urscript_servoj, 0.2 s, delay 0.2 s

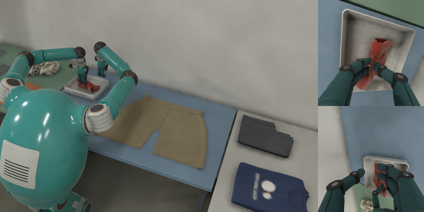R joints 111 29 -65 67 70 -83 -121, 654 39 974, 40 10 -91, -91 -3 -41, 27, tips 0 -22 145, 12 21 146, -12 21 146. L joints 98 52 -68 81 77 -83 -121, 628 170 880, 22 3 -98, 97 12 22, 0, tips 0 11 146, 12 -5 147, -12 -6 147. Torso joints 419. Base. Camera -969 -796 2093, 77 22 -60, 34 -94 9
servoj([1.9416, 0.4982, -1.1337, 1.1759, 1.2174, -1.4415, -2.1107]) # right
rq_move(201) # right
set_thumb([0.000, -0.022, 0.145]) # right
set_index([0.012, 0.021, 0.146]) # right
set_middle([-0.012, 0.021, 0.146]) # right
servoj([1.7169, 0.9065, -1.1946, 1.4224, 1.3387, -1.4563, -2.1170]) # left
rq_move(255) # left
set_thumb([0.000, 0.011, 0.146]) # left
set_index([0.012, -0.005, 0.147]) # left
set_middle([-0.012, -0.006, 0.147]) # left
set_torso([0.419])
set_base([0.000, 0.000, 0.0000])

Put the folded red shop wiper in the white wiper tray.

rq_move(200) # right
set_thumb([0.000, -0.023, 0.145]) # right
set_index([0.012, 0.022, 0.147]) # right
servoj([1.7006, 0.9109, -1.1974, 1.4434, 1.3286, -1.4444, -2.1108]) # left
set_thumb([0.000, -0.004, 0.139]) # left
set_index([0.012, 0.007, 0.142]) # left
set_middle([-0.012, 0.006, 0.142]) # left
